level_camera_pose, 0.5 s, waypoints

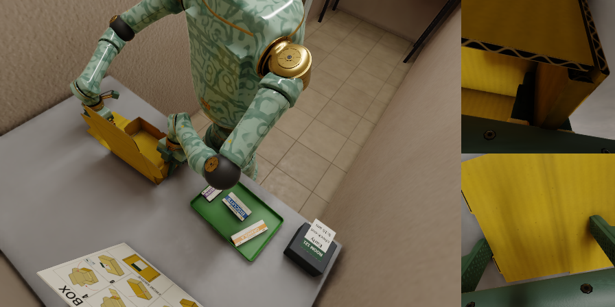R -434 862 658, 3 100 -3, 82 -4 -57, 110. L -155 854 465, -24 91 -33, 82 0 -58, 9. Base. Camera 876, 8 84 54, 100 -9 0
R391715415503600497582496443110 L461713366476591467582500442009 B500500500

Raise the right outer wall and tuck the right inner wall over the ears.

R397704411505600496582494443110 L461715366473589463581500442008
